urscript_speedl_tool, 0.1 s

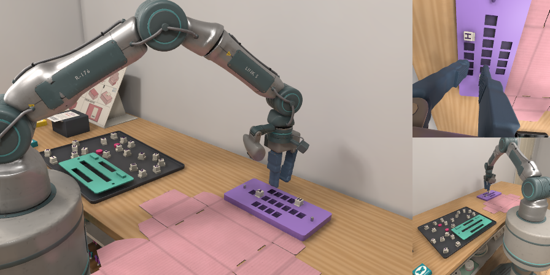R 210 530 955, 0 100 0, -83 0 -55, 26. Base. Camera 1371, 1 38 92, 100 -2 0

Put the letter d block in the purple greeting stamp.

speedl(in_tool([-0.206, 0.170, -0.005, 0.03, 0.00, 0.90]), a=5)
rq_move(182)
set_base([0.000, 0.000, 0.00])
